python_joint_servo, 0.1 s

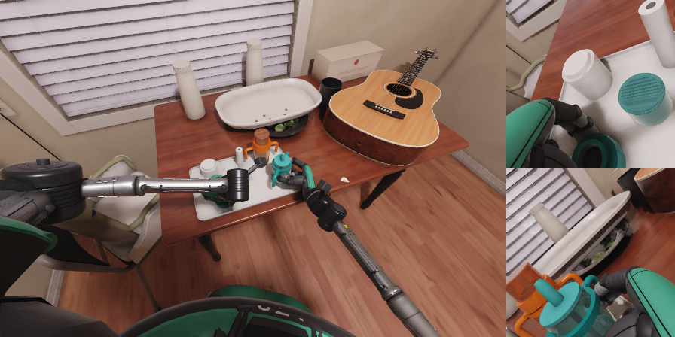R joints 12 17 -36 81 -45 4 144, 525 20 795, 29 93 -24, 96 -30 0, 50, tips 16 14 124, 23 79 125, 6 80 125, -10 40 62, -21 40 56. L joints 52 42 -86 109 24 -101 131, 402 186 760, 0 -1 -100, -50 -86 1, 52, tips 16 -14 124, 24 -80 125, 6 -81 125, -10 -40 63, -21 -40 57. Torso joints 284. Base. Head 12 48. Camera 112 17 1331, 59 14 -80, 21 -98 -2
right.servo_j([0.217, 0.297, -0.633, 1.407, -0.782, 0.066, 2.516])
right.gripper.move(0.050)
right.move_thumb(0.016, 0.014, 0.124)
right.move_index(0.023, 0.079, 0.125)
right.move_middle(0.006, 0.080, 0.125)
right.move_ring(-0.010, 0.040, 0.062)
right.move_little(-0.021, 0.040, 0.056)
left.servo_j([0.911, 0.737, -1.506, 1.906, 0.418, -1.765, 2.278])
left.gripper.move(0.052)
left.move_thumb(0.016, -0.014, 0.124)
left.move_index(0.024, -0.080, 0.125)
left.move_middle(0.006, -0.081, 0.125)
left.move_ring(-0.010, -0.040, 0.063)
left.move_little(-0.021, -0.040, 0.057)
torso.move(0.284)
base.move(0.000, 0.000, 0.000)
head.move(0.209, 0.837)

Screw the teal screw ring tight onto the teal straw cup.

right.gripper.move(0.035)
right.move_thumb(0.020, 0.061, 0.107)
right.move_index(0.022, 0.053, 0.119)
right.move_middle(0.006, 0.054, 0.116)
right.move_ring(-0.010, 0.040, 0.059)
right.move_little(-0.021, 0.040, 0.055)
left.servo_j([0.931, 0.665, -1.457, 1.865, 0.466, -1.850, 2.306])
left.gripper.move(0.037)
left.move_thumb(0.020, -0.061, 0.107)
left.move_index(0.022, -0.054, 0.119)
left.move_middle(0.005, -0.054, 0.116)
left.move_ring(-0.010, -0.040, 0.061)
left.move_little(-0.021, -0.040, 0.055)
